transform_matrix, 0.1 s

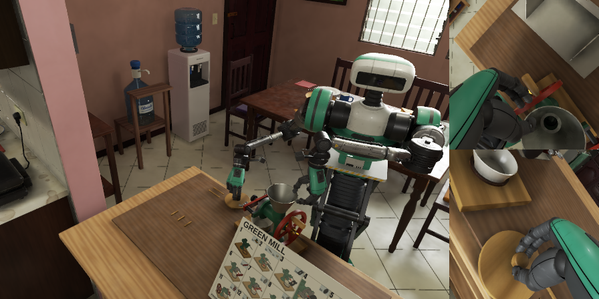R 260 -462 46, -1 0 -100, 99 16 -1, 18, tips 15 30 124, 23 63 125, 6 64 125, -10 40 60, -21 40 54. L 458 -166 306, -18 -53 -83, -47 -70 54, 22, tips 15 -28 124, 24 -65 126, 6 -65 125, -10 -40 66, -22 -39 59. Base. Camera 1381 -63 1026, -78 -34 -52, -41 91 4
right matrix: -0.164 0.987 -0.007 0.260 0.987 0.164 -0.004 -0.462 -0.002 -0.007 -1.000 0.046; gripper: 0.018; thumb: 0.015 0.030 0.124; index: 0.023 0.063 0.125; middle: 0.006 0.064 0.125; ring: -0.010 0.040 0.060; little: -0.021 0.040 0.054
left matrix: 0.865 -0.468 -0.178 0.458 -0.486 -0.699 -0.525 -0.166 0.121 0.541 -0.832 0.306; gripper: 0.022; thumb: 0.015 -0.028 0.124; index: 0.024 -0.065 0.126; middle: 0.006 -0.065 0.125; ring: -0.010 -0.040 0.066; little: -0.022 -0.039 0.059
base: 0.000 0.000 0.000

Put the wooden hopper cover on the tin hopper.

right matrix: -0.164 0.987 -0.007 0.260 0.987 0.164 -0.004 -0.463 -0.003 -0.008 -1.000 0.052; gripper: 0.004; thumb: 0.017 0.050 0.117; index: 0.022 0.053 0.122; middle: 0.005 0.054 0.121; ring: -0.010 0.041 0.058; little: -0.021 0.040 0.053
left matrix: 0.866 -0.467 -0.179 0.458 -0.485 -0.699 -0.526 -0.166 0.120 0.542 -0.832 0.306; thumb: 0.014 -0.028 0.124; index: 0.024 -0.065 0.125; ring: -0.010 -0.040 0.065; little: -0.021 -0.039 0.059
